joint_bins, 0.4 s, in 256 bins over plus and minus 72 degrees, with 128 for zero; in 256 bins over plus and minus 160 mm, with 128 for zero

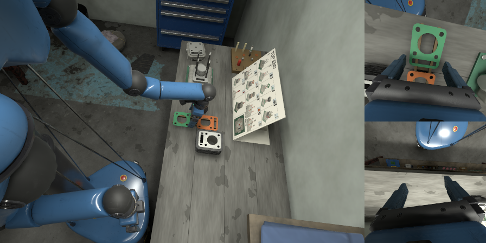R joints 3 -40 143 0 -98 -3, 218 -222 192, 10 0 -99, 0 100 0, 94. L joints 1 22 58 -3 -91 -15, 509 233 45, -20 6 -98, 25 97 1, 94. Torso joints 835. Base. Camera 292 -368 1046, 14 50 -86, 99 -14 8

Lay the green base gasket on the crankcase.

128 128 128 128 128 128 255 128 130 122 128 133 128 254 128 128 128 128
